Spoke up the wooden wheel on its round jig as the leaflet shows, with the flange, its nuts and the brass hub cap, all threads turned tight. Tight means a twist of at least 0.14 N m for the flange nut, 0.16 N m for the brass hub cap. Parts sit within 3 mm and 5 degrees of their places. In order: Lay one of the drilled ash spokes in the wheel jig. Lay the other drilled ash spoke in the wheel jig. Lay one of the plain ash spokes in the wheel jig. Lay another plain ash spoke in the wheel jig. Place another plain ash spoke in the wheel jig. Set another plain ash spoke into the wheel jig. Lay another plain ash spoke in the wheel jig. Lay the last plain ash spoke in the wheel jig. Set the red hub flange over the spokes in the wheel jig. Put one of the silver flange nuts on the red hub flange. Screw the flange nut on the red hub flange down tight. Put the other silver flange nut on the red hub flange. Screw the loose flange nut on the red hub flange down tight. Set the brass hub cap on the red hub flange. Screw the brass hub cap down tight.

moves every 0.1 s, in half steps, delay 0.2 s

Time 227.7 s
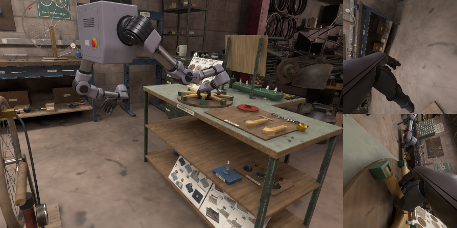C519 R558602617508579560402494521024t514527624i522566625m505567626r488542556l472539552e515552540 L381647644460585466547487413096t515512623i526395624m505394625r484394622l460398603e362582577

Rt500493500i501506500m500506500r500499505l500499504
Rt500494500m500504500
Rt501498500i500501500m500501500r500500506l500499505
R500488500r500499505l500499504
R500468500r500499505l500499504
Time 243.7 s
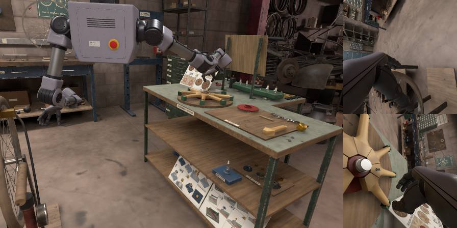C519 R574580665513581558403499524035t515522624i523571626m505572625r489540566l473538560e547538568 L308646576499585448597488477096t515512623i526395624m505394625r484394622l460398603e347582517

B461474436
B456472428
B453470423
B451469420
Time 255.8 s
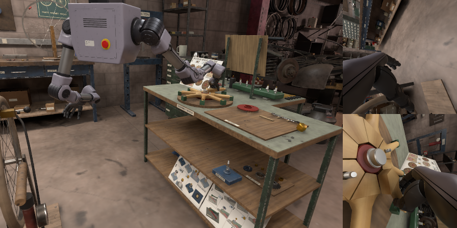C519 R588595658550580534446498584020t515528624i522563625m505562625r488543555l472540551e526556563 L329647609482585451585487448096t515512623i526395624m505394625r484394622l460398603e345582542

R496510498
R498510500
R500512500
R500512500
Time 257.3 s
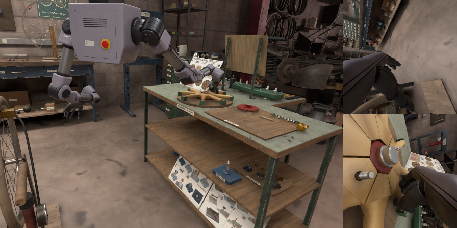C519 R587601658550580534446498584020t515528624i522563625m505562625r488543555l472540551e525557563 L329647610482585451585487448096t515512623i526395624m505394625r484394622l460398603e345582542

hold
hold
hold
R500500500
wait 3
Rt503527491i499485495m500487494
R500502500t501512497i500494498m500494498
Rt500499500i500501500m500500501
R500504500m500501500
Ri500501500
Rt501500500i500501500m500501499
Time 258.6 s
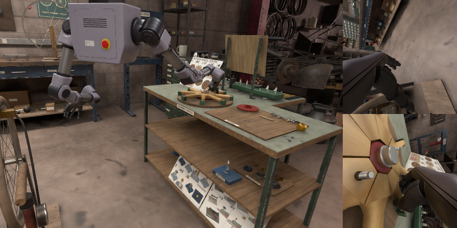C519 R587601658550580534446498584022t514527624i522563625m505563625r488543555l472540551e525557563 L329647610482585451585487448096t515512623i526395624m505394625r484394622l460398603e345582542

Rt500499500i500502500m500502500
Rt500495500i501506500m500507500r500499502l500499502
Rt500494500m500507500r500499505l500499504
Rt500497500m500505500r500499505l500499504
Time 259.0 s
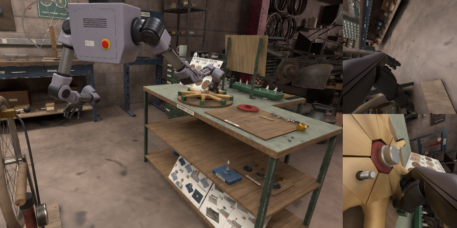C519 R587602658550580534446498584026t515525624i522566625m505565625r488543555l472540551e525557563 L329647609482585451585487448096t515512623i526395624m505394625r484394622l460398603e345582542

R500498500r500499505l500499505
R500486500t500501500r500499505l500499504
R500470498r500499505l500499504
R502450500
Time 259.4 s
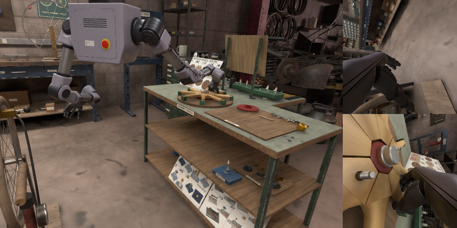C519 R587601658550580534446498584035t515521624i523571625m505571625r489541561l473538556e525557563 L329647609482585451585487448096t515512623i526395624m505394625r484394622l460398603e345582542

R500436500
R500440502t500501500
R500456500
R502474500
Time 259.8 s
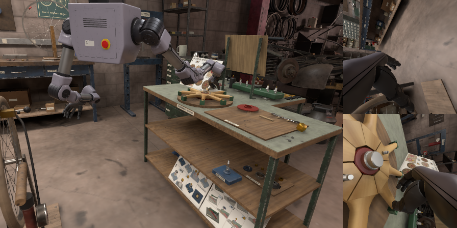C519 R587591658550580534446498584035t515522624i523571625m505571625r489540565l473538559e526557562 L329647609483585451585487448096t515512623i526395624m505394625r484394622l460398603e345582542

hold
R500498500
hold
Rr500500501
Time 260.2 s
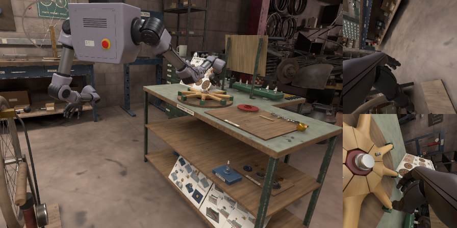C519 R587586658550580534446498584034t515522624i523571625m505571625r489540565l473538559e527556562 L329647610482585451585487448096t515512623i526395624m505394625r484394622l460398603e345582542

Rt500497501i500504501m500498499
Rt500488502i501514502m500485490
Rt500476501i502524501m500473471
Rt501473499i503525499m500476459
Rt500476497i502521497m500487461
Rm500499479
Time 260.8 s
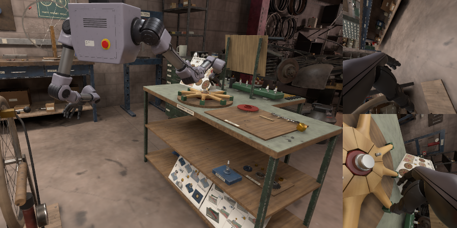C519 R587586658550580534446498584048t515506626i524589627m505550607r489540566l473538559e527556562 L329647609482585451585487448096t515512623i526395624m505394625r484394622l460398603e345582542

Rm500500490
hold
Rt501500500i500496501
R504494496498504500500t500504501i499491501
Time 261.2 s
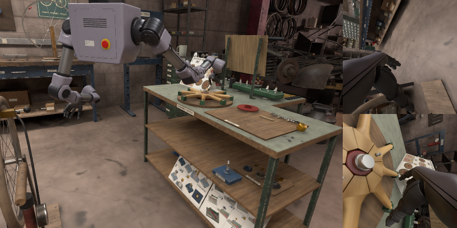C519 R587586658550580534446498584072t515488623i526605624m505544576r489540566l473538559e527556562 L329647609482585451585487448096t515512623i526395624m505394625r484394622l460398603e345582542

R507486489498512502500t500507501i499488501
R515484474497522506500t500510501i499488500
R524490461497530508500t500511501i499489495
R529496454497534508500t500511497i499489490
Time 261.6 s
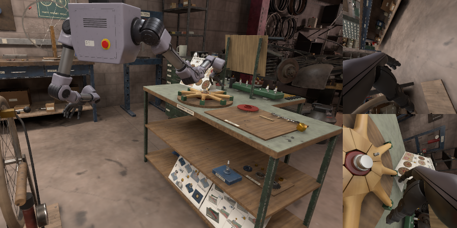C519 R588584656551581530451498587061t515493624i525594626m505543575r489540566l473538559e527556561 L329647610482585451585487448096t515512623i526395624m505394625r484394622l460398603e345582542

R529498452497538510500t500511492i499490487
R527500455495538511500t500511487i500497493
R527500457497536510500t500507490i500497494
R527500459497536510500t500504493
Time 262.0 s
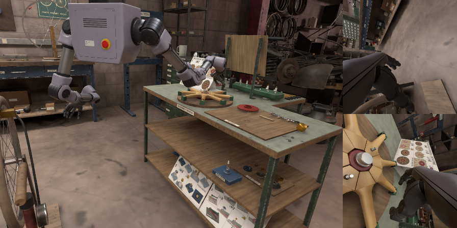C519 R594583646550585516475497597039t515508620i524579614m505543575r489540566l473538559e528558556 L329647609483585451585487448096t515512623i526395624m505394625r484394622l460398603e345582542

R527498459499538510500t500501501i500498499
R526498461499538510500t501505500i500495499m500500498r500500498l500500499
R525500459499538510500t500501499i500500499m500500499r500499500l500500501
R525500459501536510500t500503498i500497499r500500499l500500499
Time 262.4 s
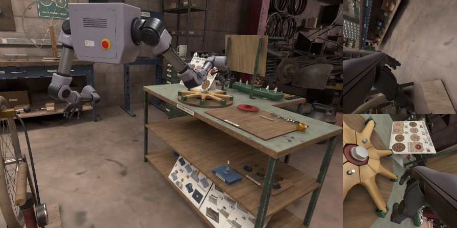C519 R599583637546589502501497600033t515513613i524578611m505543575r489540566l473538559e530559552 L329647609483585451585487448096t515512623i526395624m505394625r484394622l460398603e345582542

R525500459501538510500t500499497i500503500m500500501r500500501l500500501
R526500461503538510500
R526500461503538510500
R526500461503536510500
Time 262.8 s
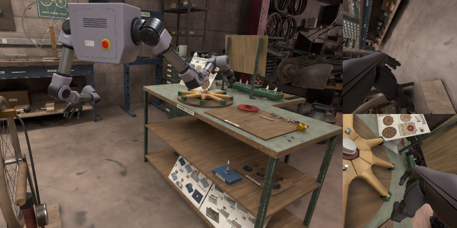C519 R604584628538592491527498596029t516516610i524576610m505543574r489540566l473538559e531559549 L329647609483585451585487448096t515512623i526395624m505394625r484394622l460398603e345582542

R524500461503536510500
R526500461505538509500
R526500461505538509500
R526500461505536507500
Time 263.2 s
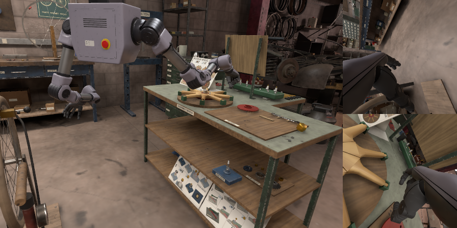C519 R609584620528595485552498585031t516515609i524578610m505543574r489540566l473538560e534558546 L329647609483585451585487448096t515512623i526395624m505394625r484394622l460398603e345582542

R525500459507536507500
R525502459507538507500
R525506459507536507500
R525506459509538505500
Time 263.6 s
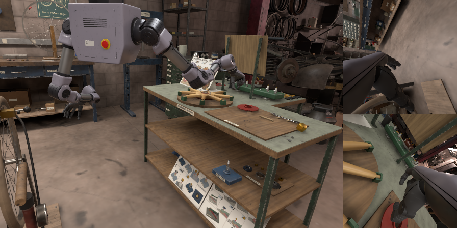C519 R614584612518597484573498569031t516515609i524578610m505543574r489540566l473538560e536557543 L329647610483585451585487448096t515512623i526395624m505394625r484394622l460398603e345582542

R525508457509538505500
R525510457509536505500
R525512457509536505500
R525516455508538503500
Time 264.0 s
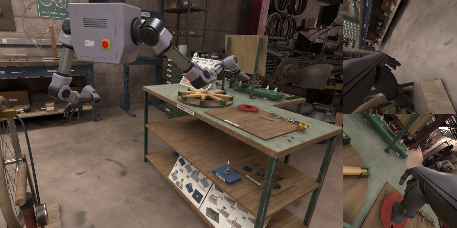C519 R619585603509599486589498546031t516515609i524578610m505543574r489540566l473538560e538556539 L329647609483585451585487448096t515512623i526395624m505394625r484394622l460398603e345582542

R525518457508536503500
R523526459510536503500
R522532461510536501500
R518540466510536501500
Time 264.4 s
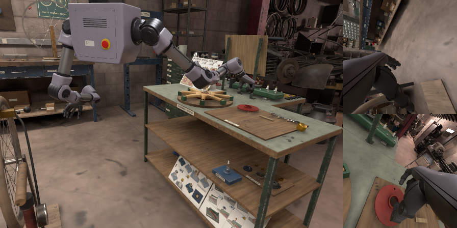C519 R624589594503600491598499521031t516515609i524578610m505543574r489540566l473538560e540554536 L329647609483585451585487448096t515512623i526395624m505394625r484394622l460398603e345582542

R515546472510536501500
R508542483508528499500
R503532494504518500500
R500520498502510500500
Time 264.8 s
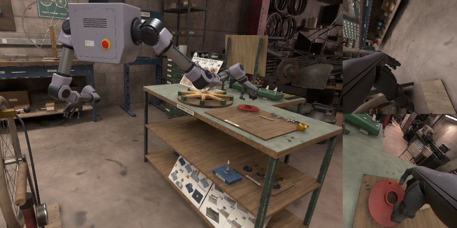C519 R627597588501600498600499496031t516515609i524578610m505543574r489540566l473538560e540555535 L329647609482585451585487448096t515512623i526395624m505394625r484394622l460398603e345582542

R500508500
hold
hold
hold
